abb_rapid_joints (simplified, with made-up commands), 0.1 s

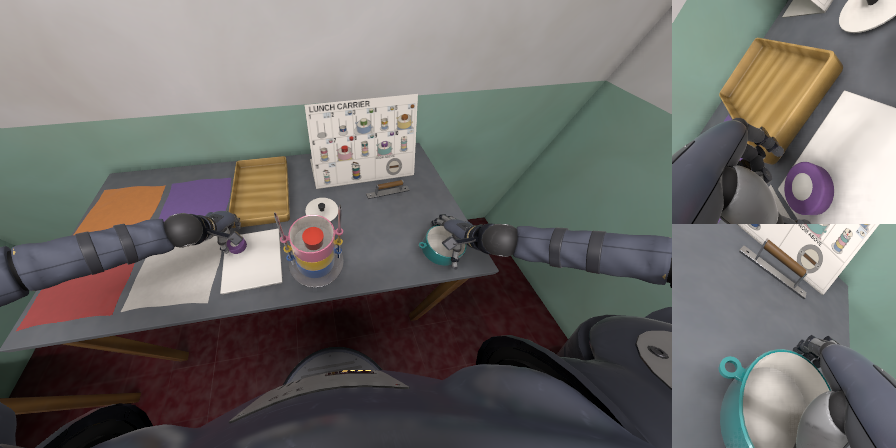R joints 66 83 -109 113 20 -32 77, 429 -401 39, 0 0 -100, 100 -3 0, 96, tips 14 -33 110, 21 123 112, 4 124 114, -13 124 111, -29 119 91. L joints 74 56 -106 106 32 -45 59, 538 254 65, 4 13 -99, -96 29 0, 50, tips 15 -3 124, 15 -91 125, 6 -43 74, -10 -40 66, -21 -40 59. Torso joints 737. Base. Head -9 54. Camera 122 -11 658, 58 -9 -81, -15 -99 0
T_ROB_R: MoveAbsJ [66.1,82.7,-108.8,113.2,19.7,-32.3,76.9], v10, fine, tool0;
T_ROB_R: g_MoveTo 96.0;
T_ROB_R: Set_thumb [14.5,-32.9,110.1];
T_ROB_R: Set_index [20.9,123.5,112.5];
T_ROB_R: Set_middle [3.9,123.7,114.0];
T_ROB_R: Set_ring [-12.8,124.1,110.6];
T_ROB_R: Set_little [-28.7,118.8,90.6];
T_ROB_L: MoveAbsJ [74.5,56.3,-106.4,106.0,32.5,-45.2,59.1], v10, fine, tool0;
T_ROB_L: g_MoveTo 49.6;
T_ROB_L: Set_thumb [14.7,-2.8,124.3];
T_ROB_L: Set_index [14.6,-91.4,125.4];
T_ROB_L: Set_middle [6.4,-43.3,74.4];
T_ROB_L: Set_ring [-9.6,-40.0,66.3];
T_ROB_L: Set_little [-21.2,-39.5,59.2];
Set_torso [736.6];
Set_base [0.0,0.0,0.0];
Set_head [-8.6,54.4];

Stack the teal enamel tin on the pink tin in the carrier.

T_ROB_R: MoveAbsJ [66.0,82.7,-108.8,113.0,19.5,-32.2,77.1], v10, fine, tool0;
T_ROB_R: Set_thumb [13.6,-32.1,110.8];
T_ROB_R: Set_index [21.4,124.0,111.9];
T_ROB_R: Set_middle [4.0,123.7,114.1];
T_ROB_R: Set_ring [-13.0,123.8,110.0];
T_ROB_R: Set_little [-28.7,119.2,90.0];
T_ROB_L: MoveAbsJ [71.7,55.2,-106.0,103.8,29.6,-43.8,60.7], v150, fine, tool0;
T_ROB_L: g_MoveTo 49.9;
T_ROB_L: Set_thumb [14.8,-2.5,124.3];
T_ROB_L: Set_index [14.6,-91.0,125.4];
T_ROB_L: Set_middle [6.4,-43.3,74.0];
T_ROB_L: Set_little [-21.1,-39.5,59.2];
Set_head [-8.6,54.3];
